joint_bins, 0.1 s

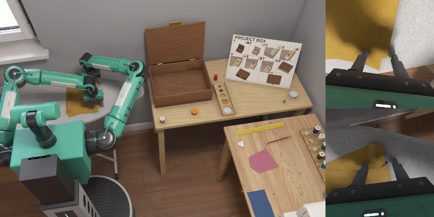R joints 109 33 -114 94 -76 77 -124, 624 -171 896, 0 -1 -100, -1 -100 1, 58. L joints 112 -8 -107 92 -68 70 -86, 441 -181 898, 0 -1 -100, 1 -100 1, 58. Torso joints 528. Base. Camera -728 -446 2430, 57 -7 -82, -15 -99 -3

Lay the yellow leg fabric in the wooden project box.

128 128 128 127 128 128 128 134 128 128 128 128 128 128 128 135 128 128 128 128
